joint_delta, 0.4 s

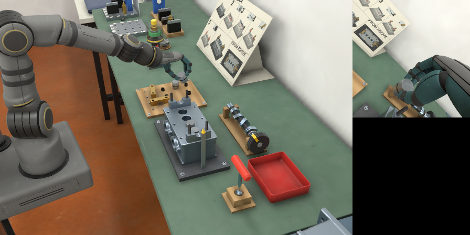R joints 118 6 120 122 104 -8 -103, 536 -3 184, 37 0 -93, 92 -11 37, 21, tips 13 23 104, 20 57 105, 5 56 105. Torso joints 515. Base. Camera 54 -957 784, 35 73 -59, 89 -46 -4

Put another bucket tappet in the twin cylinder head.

R357655360453694332172485t501516495i499494499m501493497 B500500500
